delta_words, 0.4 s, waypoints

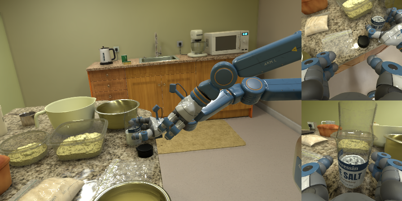R -89 375 811, -99 5 -16, -16 0 99, 77, tips 0 -51 116, 15 49 117, -15 49 117. L 38 293 647, -69 71 14, 33 14 94, 63, tips 0 44 116, 15 -42 117, -15 -42 117. Camera 1338, -2 30 95, 100 8 0

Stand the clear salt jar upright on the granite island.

R right 45 up 16 away 7 close 1t500501501i500500501m500500501 Lt500500500i500500500m500500500
